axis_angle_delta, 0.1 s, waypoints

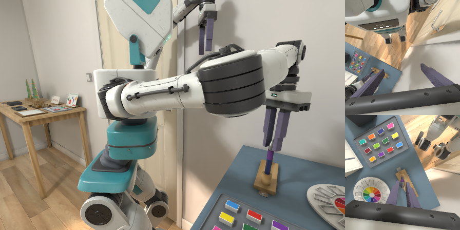R 500 -254 151, 0 0 -100, -28 96 0, 22. L 361 92 463, 0 0 -100, 0 100 0, 128. Base. Camera 179 -683 360, 4 97 -25, 100 -4 0

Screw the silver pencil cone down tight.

right position: 0.0 0.0 0.0; rotation: -0.05 0.01 -1.00 6.9; gripper: 1.0
left position: -0.1 0.1 0.0
base: 0.0 0.0 0.0
